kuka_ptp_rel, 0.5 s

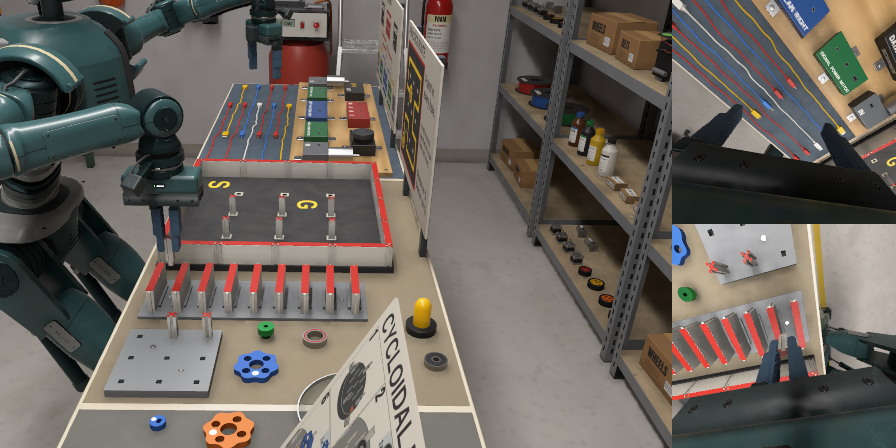R joints 76 94 -69 130 -85 95 -53, 300 -379 957, 0 0 -100, -100 0 0, 11. L joints 101 81 -81 103 -84 109 -122, 386 438 1038, 0 0 -100, 57 -82 0, 110. Torso joints 356. Base. Camera 532 -1289 1448, 3 89 -45, 100 -2 3

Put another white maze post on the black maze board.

R: PTP_REL {A1 4.34, A2 -23.35, A3 -2.80, A4 3.32, A5 -1.43, A6 4.02, A7 26.06}
R: GRIP(0.3)
L: PTP_REL {A1 -0.08, A2 0.07, A3 -0.04, A4 0.08, A5 -0.03, A6 -0.12, A7 -0.01}
